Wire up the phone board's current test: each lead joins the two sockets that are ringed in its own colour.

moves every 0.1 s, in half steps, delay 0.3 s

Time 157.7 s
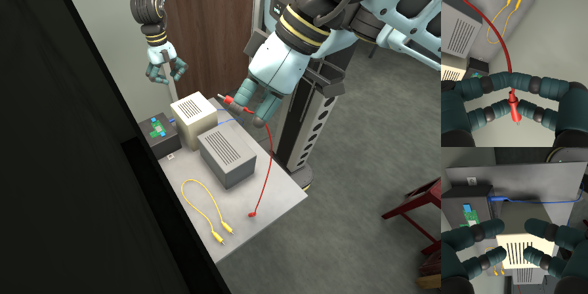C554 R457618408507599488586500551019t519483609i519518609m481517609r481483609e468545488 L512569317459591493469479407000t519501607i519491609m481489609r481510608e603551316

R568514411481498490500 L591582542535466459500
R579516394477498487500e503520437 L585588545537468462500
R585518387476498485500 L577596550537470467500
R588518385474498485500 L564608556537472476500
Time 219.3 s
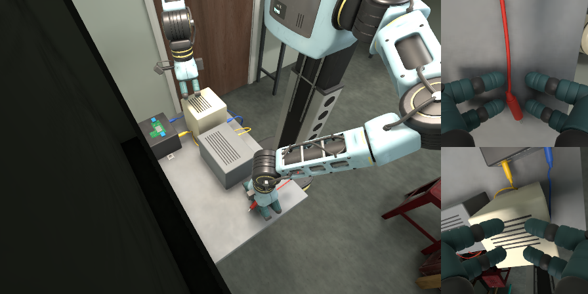C554 R475623393504599484478517596019t519482609i519518609m481517609r481483609e469547476 L528668320504600503548500412019t519518609i519483609m481481610r481520610e588568315

L503512505
L502512504r500500501
L504512503502498499500r500500501
L504510503m500500501
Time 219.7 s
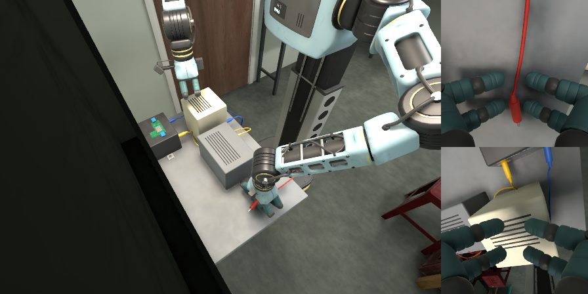C554 R475623393504599483478517596019t519482609i519518609m481517609r481483609e469547476 L528668322504600502561500421019t519518609i519483609m481482609r481518610e588568315

hold
Lm500500502
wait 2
L502504504502490499500
L500500504502480499500
L498500505502466499500m500499503r500501503
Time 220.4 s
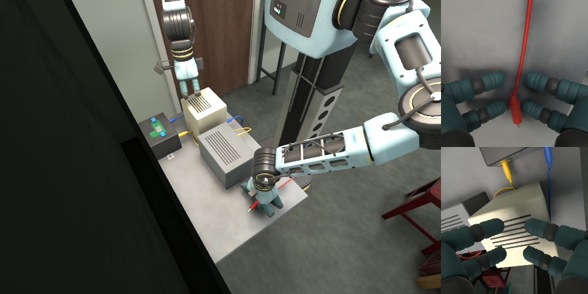C554 R475623393504599483478517596019t519482609i519518609m481517609r481483609e469547476 L528668322503600502561500421019t519518609i519483609m481483608r481517608e588568315

L498502505501458497500
L498506505501464497500
L500510504r500502502
Lm500498502
